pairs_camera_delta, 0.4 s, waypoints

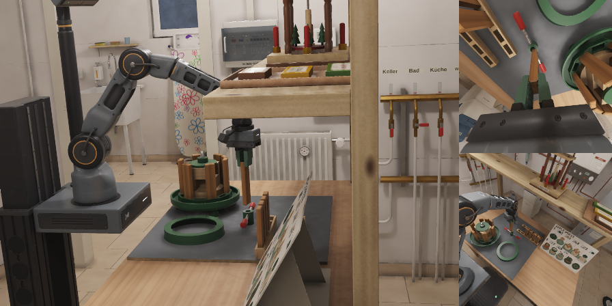R 47 27 1867, 6 98 21, -89 -4 45, 13. Base. Camera 657, -6 -97 -22

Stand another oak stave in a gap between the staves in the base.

position x=-53 y=-25 z=+80 rotation rx=+1.0 ry=+11.2 rz=+2.6 grip=-6 | base forward=+0 left=+0 turn_left=+0.0
